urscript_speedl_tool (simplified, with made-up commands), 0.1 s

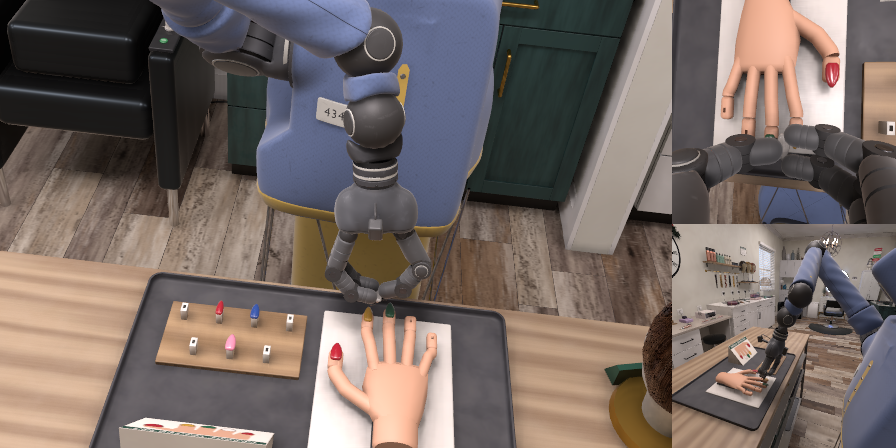R 126 859 814, 11 95 -28, -99 14 10, 0, tips 0 -13 159, 15 9 160, -15 9 160. Base. Camera 936, 5 66 75, 100 -8 0

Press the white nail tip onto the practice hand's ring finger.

speedl(in_tool([-0.017, -0.108, 0.021, -0.34, -0.57, 0.01]), a=5)
rq_move(254)
set_thumb([0.000, 0.000, 0.000])
set_index([0.000, 0.000, 0.000])
set_middle([0.000, 0.000, 0.000])
set_base([0.000, 0.000, 0.00])
